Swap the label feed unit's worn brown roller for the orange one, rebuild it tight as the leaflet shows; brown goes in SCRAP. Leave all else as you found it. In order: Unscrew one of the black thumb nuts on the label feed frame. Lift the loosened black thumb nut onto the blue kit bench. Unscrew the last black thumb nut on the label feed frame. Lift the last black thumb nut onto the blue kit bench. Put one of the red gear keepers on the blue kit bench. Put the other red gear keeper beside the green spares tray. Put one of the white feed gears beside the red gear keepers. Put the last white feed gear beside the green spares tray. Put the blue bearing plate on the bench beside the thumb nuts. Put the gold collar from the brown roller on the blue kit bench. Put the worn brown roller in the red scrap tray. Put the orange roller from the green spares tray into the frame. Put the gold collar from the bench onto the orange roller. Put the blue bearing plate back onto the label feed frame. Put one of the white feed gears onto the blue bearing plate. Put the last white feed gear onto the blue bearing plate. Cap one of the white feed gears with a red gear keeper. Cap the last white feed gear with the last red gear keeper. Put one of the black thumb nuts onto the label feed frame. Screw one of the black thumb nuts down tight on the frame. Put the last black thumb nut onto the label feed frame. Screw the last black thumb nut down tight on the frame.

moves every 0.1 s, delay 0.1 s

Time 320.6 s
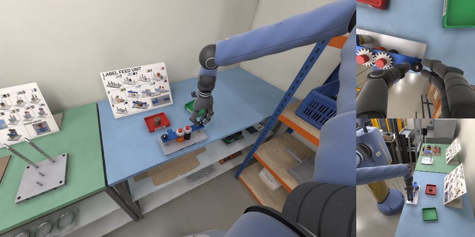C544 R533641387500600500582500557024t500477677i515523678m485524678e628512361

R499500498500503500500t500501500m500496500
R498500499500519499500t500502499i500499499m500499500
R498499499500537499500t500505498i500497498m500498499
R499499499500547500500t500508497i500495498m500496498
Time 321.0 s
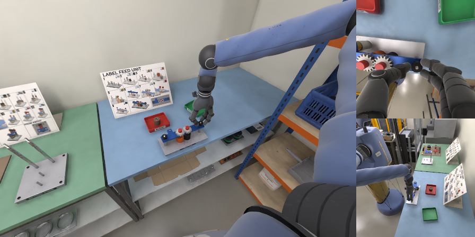C544 R533641387500600500591500541022t500478677i515521678m485522678e628514361

R500499499500549500500t500508497i500494498m500494498e505508499
R500499499500549500500
R499499499500549500500e502506500
R500499499500550500500
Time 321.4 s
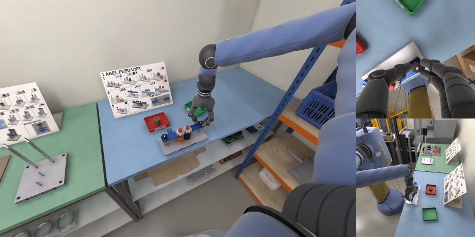C544 R533641388500600500596500472019t500479676i515520678m485522678e630516361

R500498499500550499500
R500498499500549499500e503507501
R500499498500548500500
R500499498500548500500e501500499
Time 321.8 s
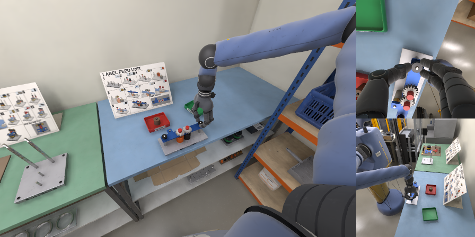C544 R533641388500600500555500416019t500479676i515520677m485522678e630519361

R500498498500548500500e499498499
R499498498500548500500
R500499498500549500500e504506499
R500498498500549500500
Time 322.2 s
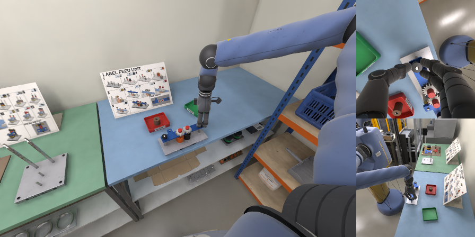C544 R534642388500600500488500401019t500479676i515520677m485521678e631519361

R499498498500549500500e504506499
R499499498500549500500
R499498498500549500500e502507500
R499498498500549500500
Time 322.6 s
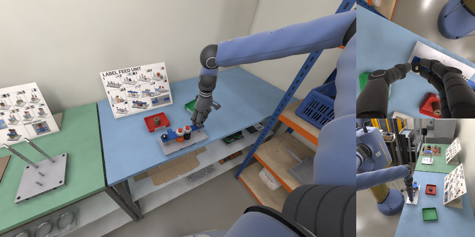C544 R534642388500600500426500433019t500479676i515520677m485521678e632521361

R499498498500549500500e503504499
R499499498500549500500
R498499498500549500500
R498499498500549500500e502506500
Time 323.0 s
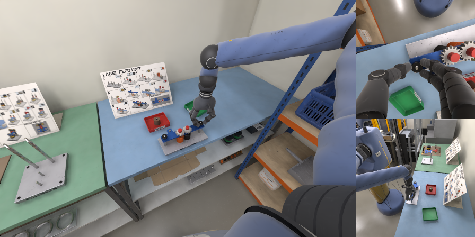C544 R534642388500600500400500497019t500479676i515520677m485521678e633522361

R498498498500549500500
R498498498500549500500
R498499498500549500500i500497499e502506500
R498499498500538500500
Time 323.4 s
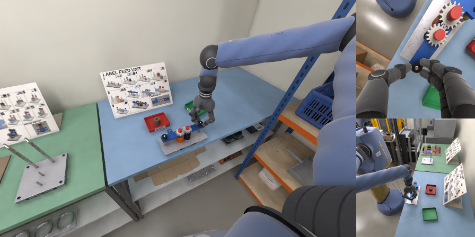C544 R534642387500600500422500563019t500479676i515520677m485521678e633525361

R499498499500519500500
hold
Rt500506498
Rt500507498
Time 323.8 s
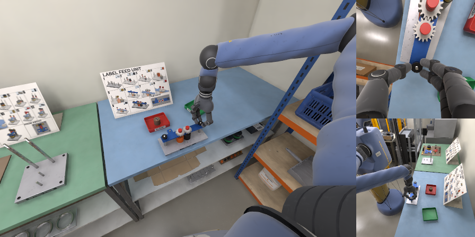C544 R534642387500600500441500581019t500479676i515520677m485521678e633525362

R499498499t500504499i500498500m500498499
Rt500501500i500499500m500500501
R499497499500490500500t500499500i500502500m500502500
R500497499501471500500t500497500i500503500m500503500e502498498
R500497500501457500500t500496499i500504499m500504499
R500498500500451500500t500495500i500505500m500505500e500497499
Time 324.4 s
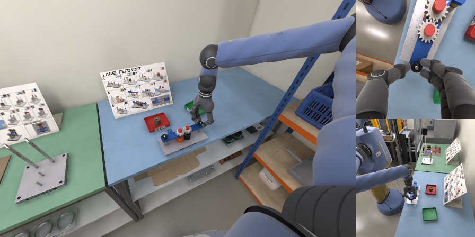C544 R534641387500600500427500569024t500476677i515522678m485523678e633525361

R500498500500451500500m500503500
R500498500500451500500i500503501e500498499
R499498499500451500500
R499498500500451500500t500499500e500495499
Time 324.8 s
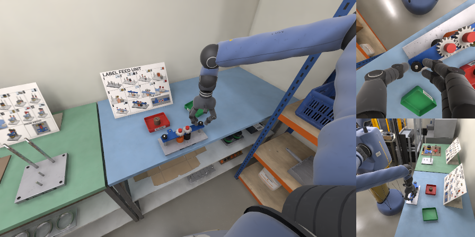C544 R534641388500600500400500505032t500472677i515526678m485527678e633523361

R499499500500452500500i500501500
R499498500501452500500
R498498499501451500500e498497500
R498498499500451500500
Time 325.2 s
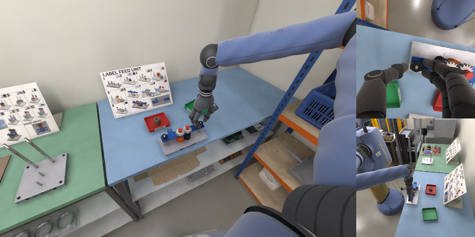C544 R534641388500600500421500439034t500471677i515527678m485527678e632521361

R498498499500451500500e498495500
R498499499500451500500
R498498499501451500500
R498498499501452500500e500497499
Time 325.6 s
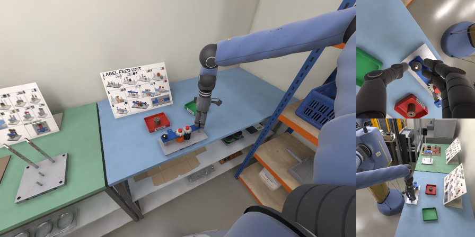C544 R534641388500600500481500402034t500471677i515527678m485527678e631519361

R499498499500452500500
R499498498500451500500e498495499
R498499498500451500500
R498498498500451500500e499496500
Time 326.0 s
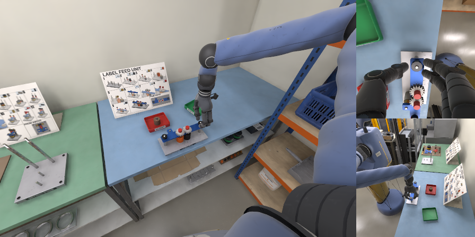C544 R533641388500600500549500413034t500471677i515527678m485527678e630516361

R499498498500451500500
R499498498500451500500e500495499
R499499497500452500500
R499498497500452500500e501494498
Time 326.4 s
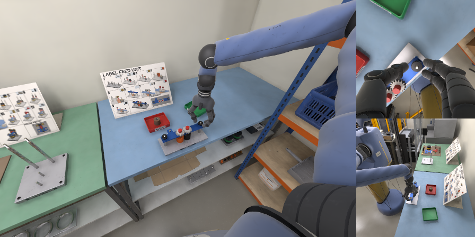C544 R533641388500600500594500467034t500471677i515527678m485527678e629514361

R499499497500451500500
R499498497500451501500
R500498498500456501500e501497498
R500498498500473500500
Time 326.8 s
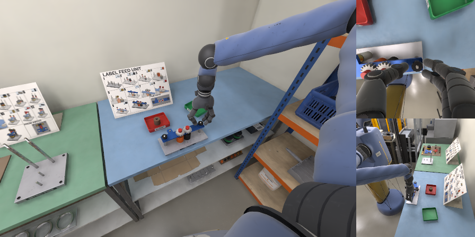C544 R533641387500600500593500536034t500471677i515528678m485527678e628512361

hold
R499499499
hold
hold
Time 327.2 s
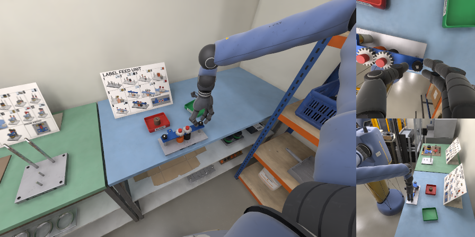C544 R533641387500600500582500557034t500471677i515528678m485527678e628511361

Rt500501500i500499500
R499499498t500505500i500495500m500496500e504508500
Re507512500
R500500499t500505500i500495500e506514501
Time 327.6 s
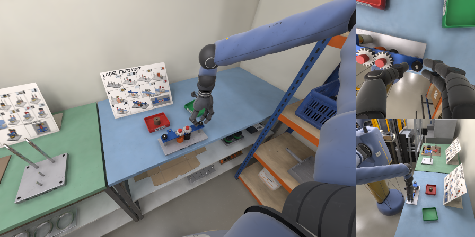C544 R533641387500600500582500557032t500472677i515526678m485526678e628511361

Rt500505500i500495500m500496500e506512501
R499501498t500504500i500495500m500496501
R499500498501503500500t500501500i500499500
R499500499501519500500t500502499i500498499m500500499
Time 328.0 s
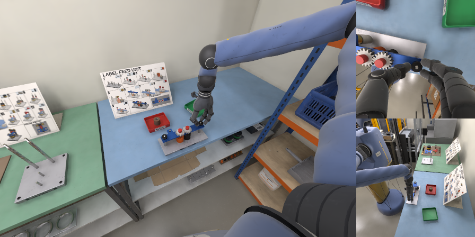C544 R533641387500600500582500557022t500478677i515522678m485522678e629515361

R499499499500537500500t500505498i500496498m500497498
R499499500500547500500t500508497i500493498m500495497e501508501
R499499500500549500500i500494498
R499499500500549500500e502506500
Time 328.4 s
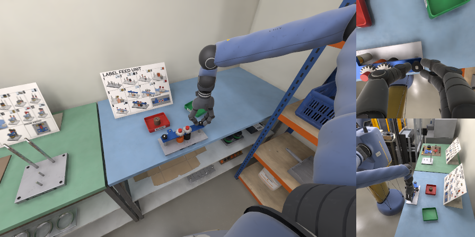C544 R533642387500600500599500516020t500479676i515521678m485522678e630517361

R499499500500549500500m500495499
R500498500500549500500e501505500
R500498499500548500500e501499499
R500499499500548500500
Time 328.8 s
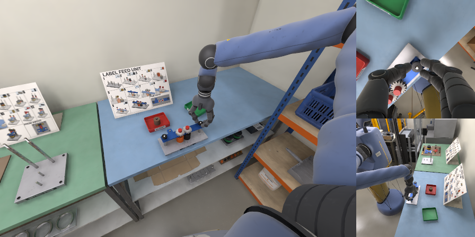C544 R533641388500600500585500447020t500479676i515521678m485521678e631519362

R500499499500548500500e502503499
R500499499500548500500
R500498499500548500500
R500499498500549500500e503508500
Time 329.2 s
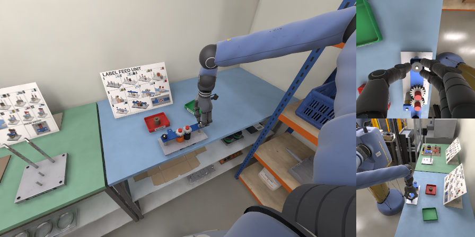C544 R533641388500600500532500405019t500479676i515521678m485521678e631519361

R500499498500549500500
R500498498500549500500e503504499
R500499498499549500500
R500498498499549500500
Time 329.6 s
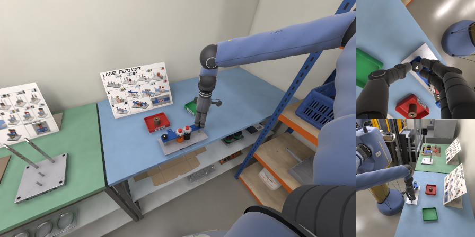C544 R534642388500600501462500408019t500479676i515521678m485521678e632521361

R500499497500549500500e504507499
R500499497500548499500
R499498497500548500500
R499499497500549500500e504505499
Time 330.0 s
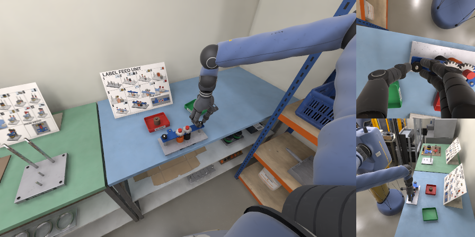C544 R534641388500600500411500454020t500479676i515520678m485521678e633523361

R499499497500549500500
R499498497500549500500
R499499497500549500500e504507499
R498499497500549500500
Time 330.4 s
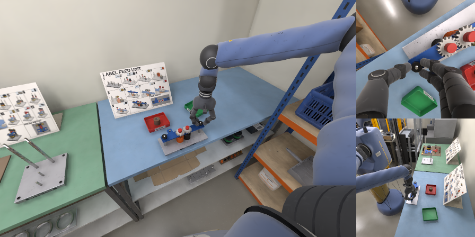C544 R534641387500600500403500523020t500478676i515520678m485521678e633525361

R498498497500549500500e502505500
R498499498500538500500
R498499498500519500500
hold
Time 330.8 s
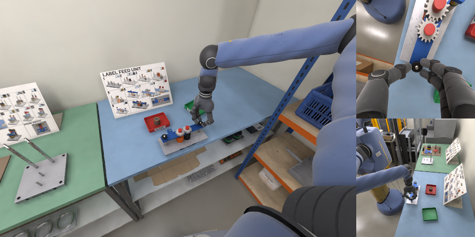C544 R534642387500600500438500578020t500479676i515520678m485521678e633527362

hold
R499498499500500501500t500505498i500497499e503497497
R499497498500497501500t500502500i500499500m500499500e500490497
R499497499500484500500t500499500i500501500m500501500e498486498
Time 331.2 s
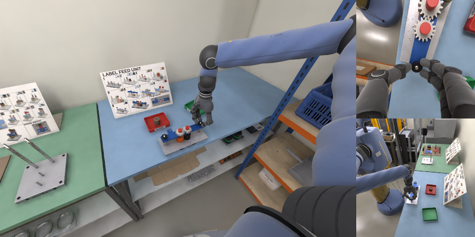C544 R534642387500600500442500581020t500479676i515520678m485521678e633526361

R499497499500471500500t500498500i500502500m500502500
R499497499500463500500t500497500i500503500m500503500e501496498
R501498500500458500500t500496500i500505500m500505500
R501498500500454500500t500494500i500505500m500505500e500497499
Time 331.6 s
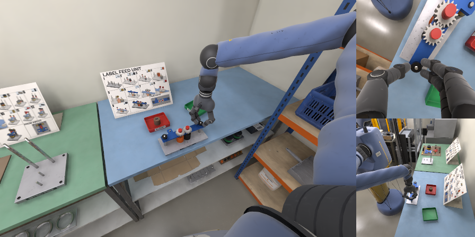C544 R534641387500600500417500556024t500476677i515522678m485523678e633521361

R500498500500452500500t500496500m500503500
R499498500501451500500e500496499
R499499500501451500500
R499498500500452500500e498497500
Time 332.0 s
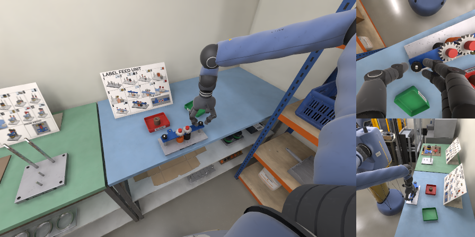C544 R534641387500600500400500491034t500471677i515527678m485527678e632520361

R499498500500453500500
R498498500500453500500
R499499499500452500500
R498499499501451500500
